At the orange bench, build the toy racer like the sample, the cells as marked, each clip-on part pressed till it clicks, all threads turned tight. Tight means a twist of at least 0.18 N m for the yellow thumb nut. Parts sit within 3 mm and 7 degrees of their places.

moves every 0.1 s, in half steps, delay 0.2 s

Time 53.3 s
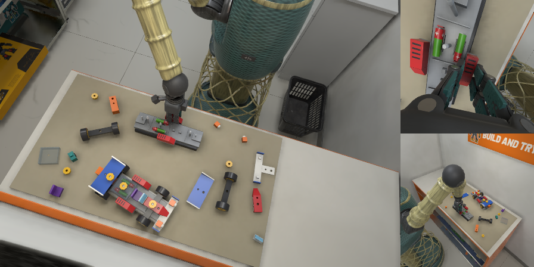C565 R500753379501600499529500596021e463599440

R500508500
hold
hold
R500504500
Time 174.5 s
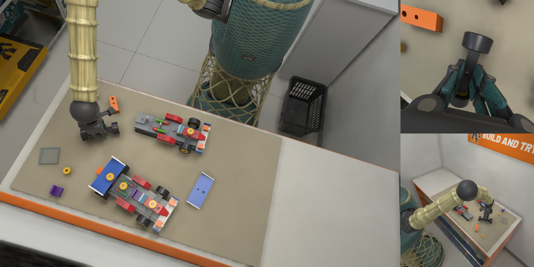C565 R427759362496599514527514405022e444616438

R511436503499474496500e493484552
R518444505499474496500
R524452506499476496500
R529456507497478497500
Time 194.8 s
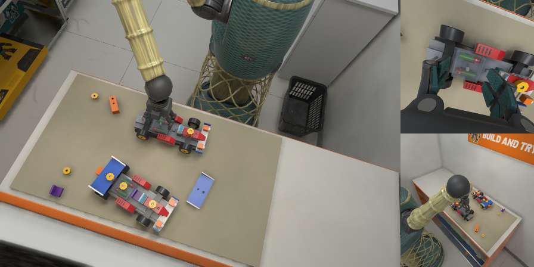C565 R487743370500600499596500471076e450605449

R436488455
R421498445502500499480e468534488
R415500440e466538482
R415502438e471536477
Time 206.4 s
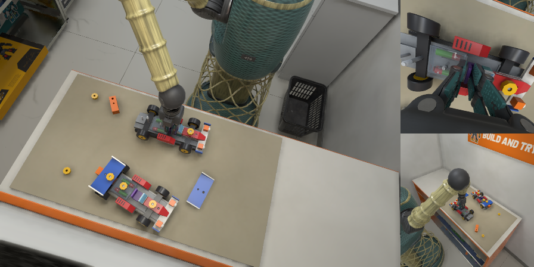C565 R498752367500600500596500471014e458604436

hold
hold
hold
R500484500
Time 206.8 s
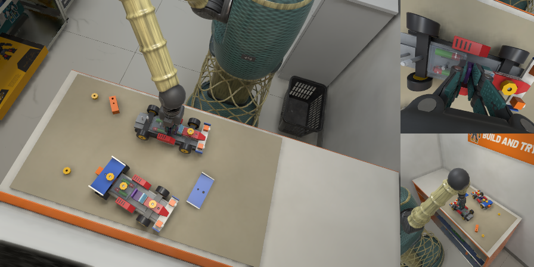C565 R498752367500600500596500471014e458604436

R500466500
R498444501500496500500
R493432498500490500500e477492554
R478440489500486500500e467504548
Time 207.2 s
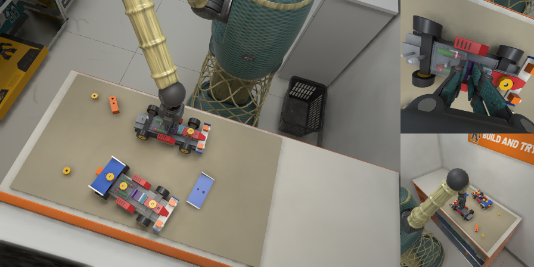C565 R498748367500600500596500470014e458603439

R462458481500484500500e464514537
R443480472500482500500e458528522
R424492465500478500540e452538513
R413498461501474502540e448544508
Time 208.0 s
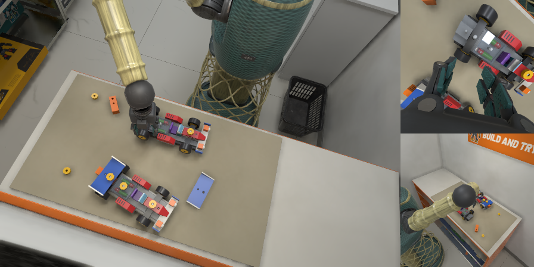C565 R475735356501600500600499499055e440613452

R409500456499474502500
R410502458501474502500
R410502458501474502500e470544489
R410504458498474501500
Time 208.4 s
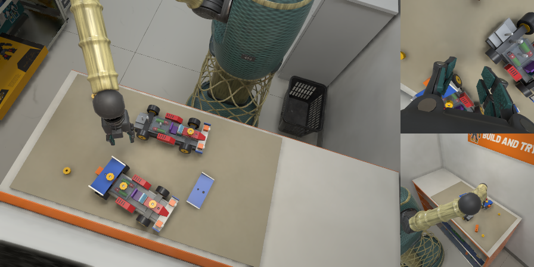C565 R452734346501600500598499521055e432623452

R408508459498474501500
R410514460499474502500
R412518458499472502500
R412524458499472502500e485548467
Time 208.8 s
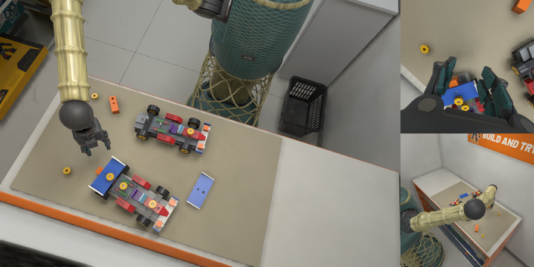C565 R434736338501600500592499538055e426632448

R414530459499474502500e486550464
R419534462501476502500e490550461
R428532465499478502500e494544462
R450526474499484502500
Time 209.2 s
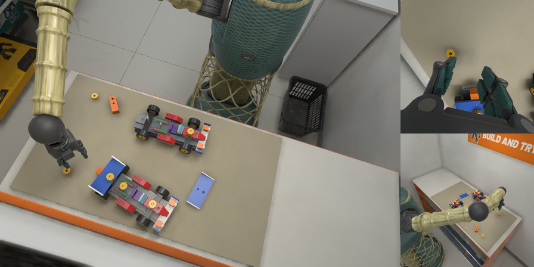C565 R414741328501600500582499557055e423643441

R471516483499490502500
R487506491
hold
hold
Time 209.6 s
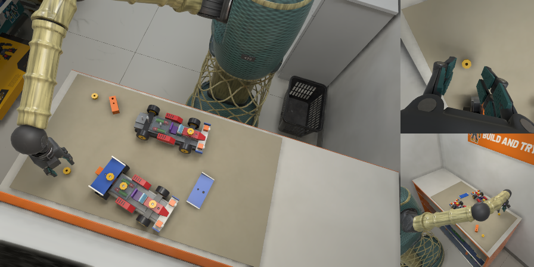C565 R401747323500600500574500567055e422650435

hold
hold
R504514499500500500489
R504528499500498500500
R504546499
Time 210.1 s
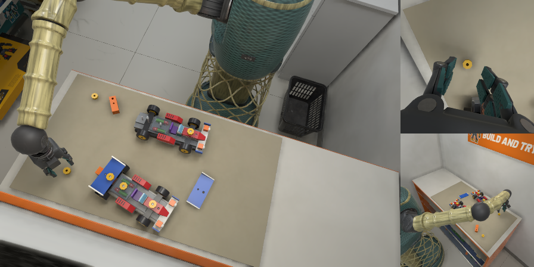C565 R401747322500600500574500567055e422650434

R504556499
R504556499500498500500e493528489
R504544499
R502530501
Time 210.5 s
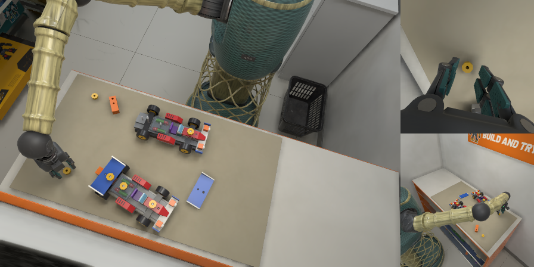C565 R401757322500600500574500568044e422654432

R502518501
R502508499
hold
hold
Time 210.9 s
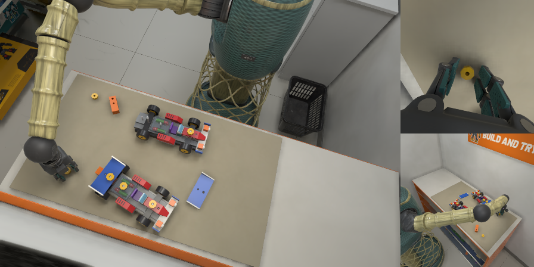C565 R402764322500600500573500568044e421657430

R501498502500500500460
R501498502500500500460
R502498499500500500461
hold
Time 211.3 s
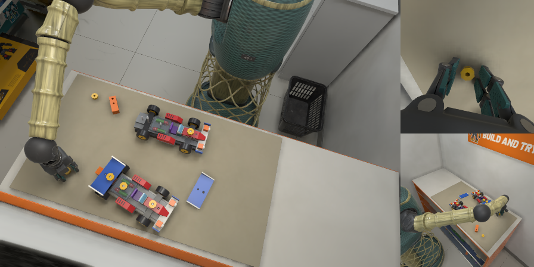C565 R402765322500600500573500568039e421658430

hold
hold
R501482502500498500500
R502462501500494500500
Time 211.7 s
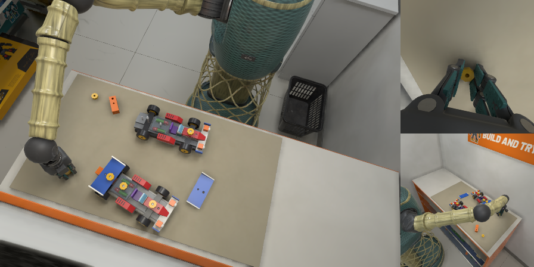C565 R402765322500600500573500568023e421658430

R504438501500480500500
R507424504500466500500
R514420507500462500500e496478530
R519422509500464500500e496478530
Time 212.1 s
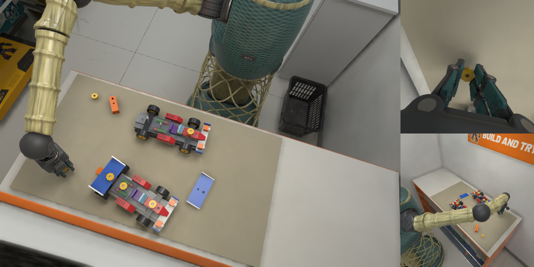C565 R402757322500600500568500574023e421654432

R524430512502466499500e498478530
R531438516502466499500
R539444521500466500500
R546450525500464500500
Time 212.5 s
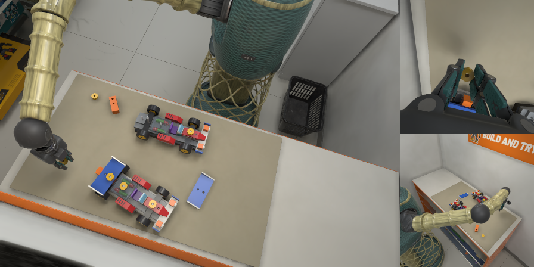C565 R406740324500600499545501590023e421649439

R553458529502464499500
R561466533501464498500
R568474536501462498500e490494540
R573480540500458500500e488498540
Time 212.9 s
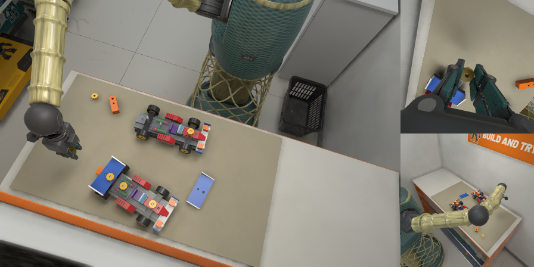C565 R417728331500600499515501599023e420644447

R581490546500454500500e490498540
R590496550501452498500e490502538
R595502551501450498500e490506532
R597508551501448498500e491506527
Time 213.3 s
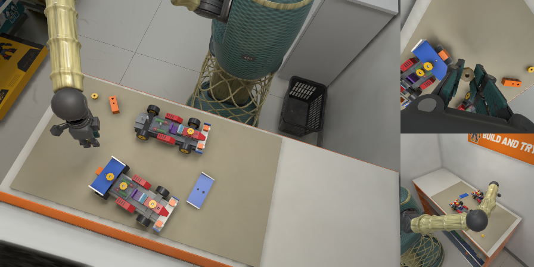C565 R434725340500600499482501598023e418643456

R593514552502448499500e491508521
R593520552502448499500
R593526552499448498500
R592532550499450498500
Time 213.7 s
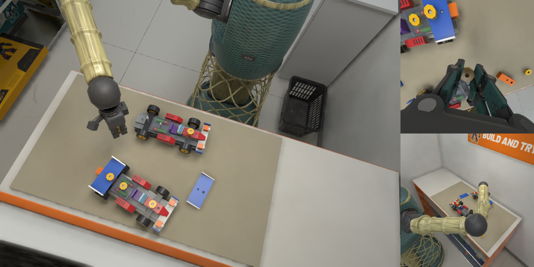C565 R454727352500600499445500583023e416644463

R588538549501448498500
R582544544501450498500e496514486
R577548541501454498500e497516482
R566548536500458500500e500512477
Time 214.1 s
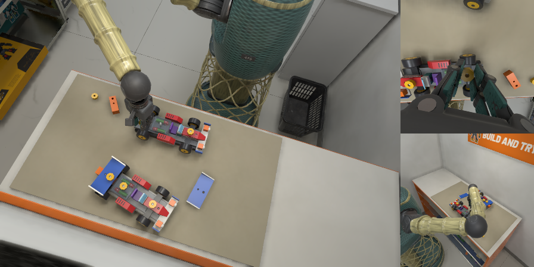C565 R474735363500600499417501555023e415645464

R549538526500470500500
R531524514499484498500
R515512508501492498500
hold
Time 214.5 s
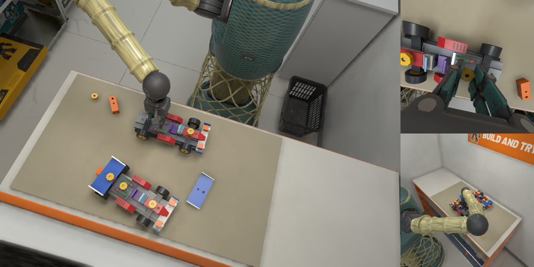C565 R485743369500600499405500533023e415647460

hold
hold
R502500499
R502504499499500502500
R502508499
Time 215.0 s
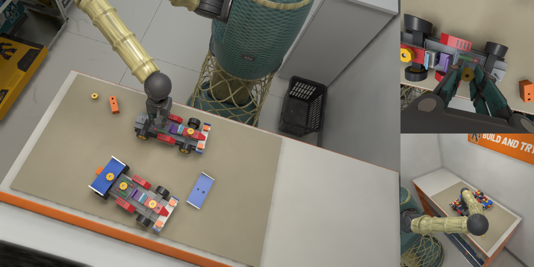C565 R487745371501600500404501529023e415647459

R502510501
R502508501
R502508499
R502508499
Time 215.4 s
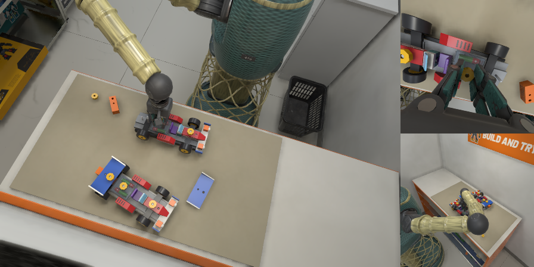C565 R487746370500600499404500529023e415647458

R500506500
R500506500498500501500
R500508500
R502506499
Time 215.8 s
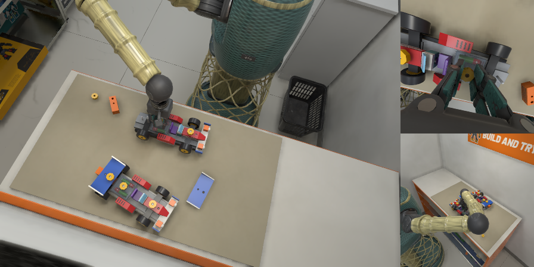C565 R488748370500600499404500529023e415647457

R502504499
hold
hold
R502504499500542500500
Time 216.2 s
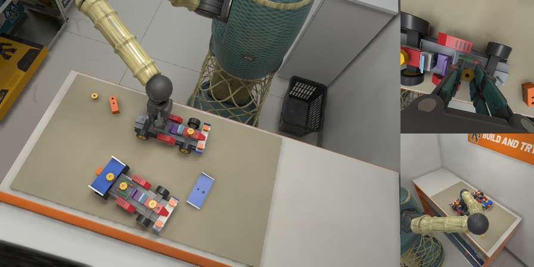C565 R487749371500600499404500529023e415648457

R502504499499584498500e507486496
R502504499499598498500
R502504499499602498500e511482495
R502504499499604498500
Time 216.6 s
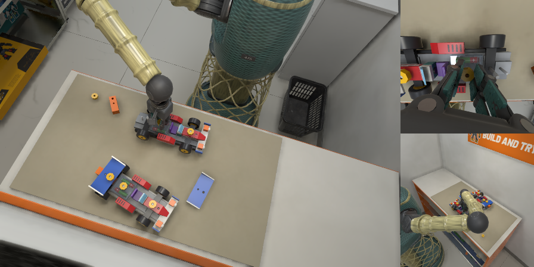C565 R487749371500600499423500564023e416646457

R502504499499602498500e512482497
R502504499499602498500
R502504499499604498500e514478496
R502504499499606498500
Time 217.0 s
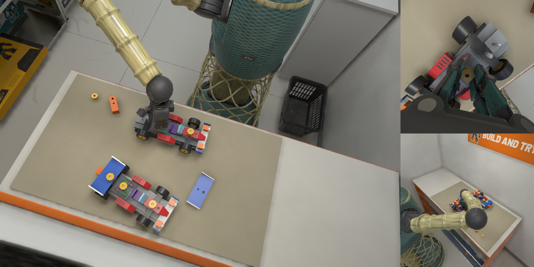C565 R487749371499600500490500600023e419641456

R502504499499608498500e515472496
R502504499499606498500
R502504499499606498500e521468494
R504504499499606498500
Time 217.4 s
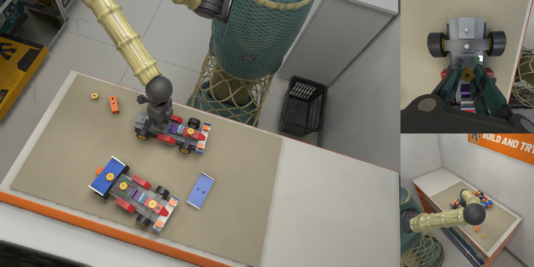C565 R487749371500600500556500583023e423635455

R504504499499606498500e527464493
R504504499499606498500
R502504499499608498500e535460491
R502504499499606498500
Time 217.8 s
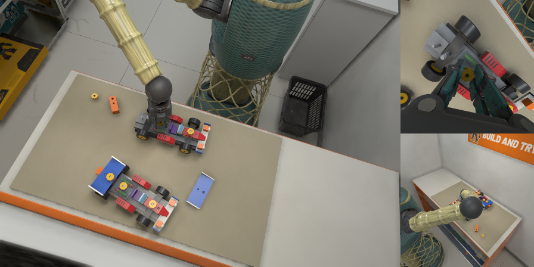C565 R487749371501600500599500517023e429626453

R502504499499608498500e544454486
R504504499499610498500
R504504499499614498500e557448480
R504504501499612498500
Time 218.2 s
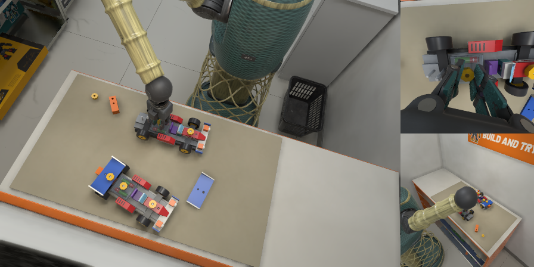C565 R487749371500600499580499440023e438616451

R502504501499612496500e572446476
R502504501499612498500e578448473
R504504501499610498500
R504504501499610498500e591454467
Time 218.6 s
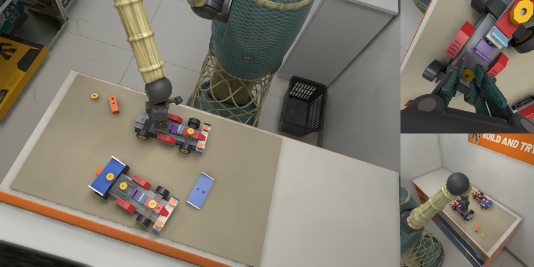C565 R487749370501600499497499400023e453604446

R504504501500614500500e592458465
R504504501500608500500
R504504501499570498500
hold
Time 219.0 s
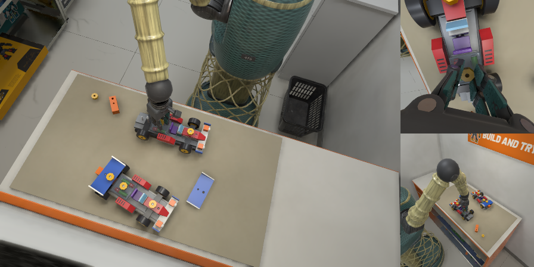C565 R487749370500600498423499436023e472594439

hold
R500500500500500500500
hold
hold
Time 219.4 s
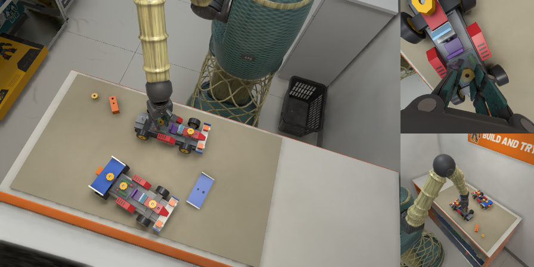C565 R487749370500600498412499453023e480591436

hold
hold
hold
hold
hold
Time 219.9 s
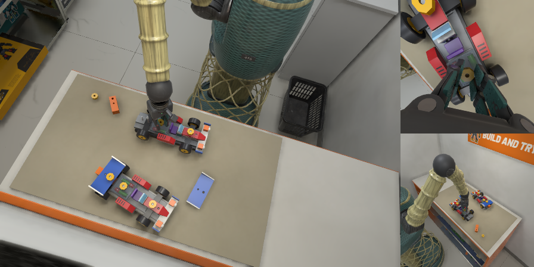C565 R487749370500600498412499453023e480591436

hold
R500500500500500500511
hold
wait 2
R502500501500476500500
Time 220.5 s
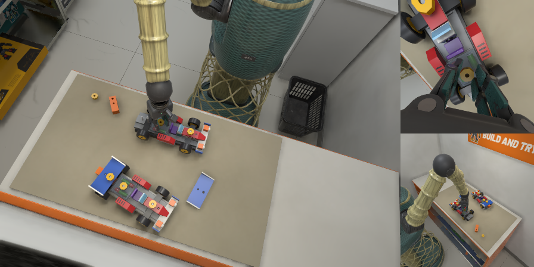C565 R487749370500600498412499453029e480591436

R504502501500432500500e439522521
R502504501500400500500
R498502501500390500500e405544532
R500500500500390500500e404550534
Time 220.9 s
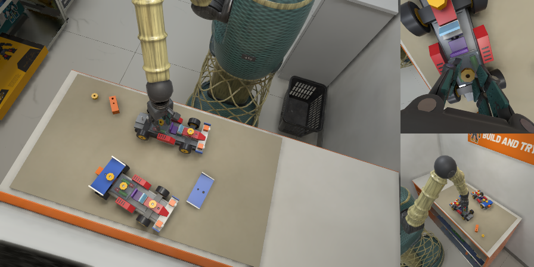C565 R488749370500600498426499433034e474593438

R502498499501392502500e409554531
R502500499501390502500
R500502500500390500500e424558525
R500500500500390500500e428560524
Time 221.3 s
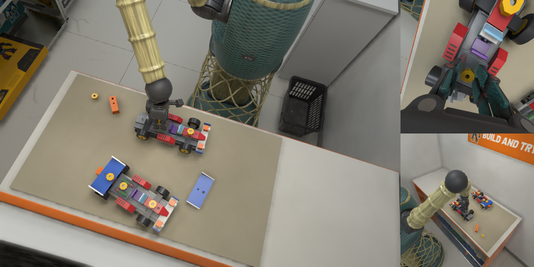C565 R488750371501600499501499400034e453604445

R500500500498392501500e437558519
R500500500498392501500e445554517
R502500499501392502500e454552513
R502500499501394502500
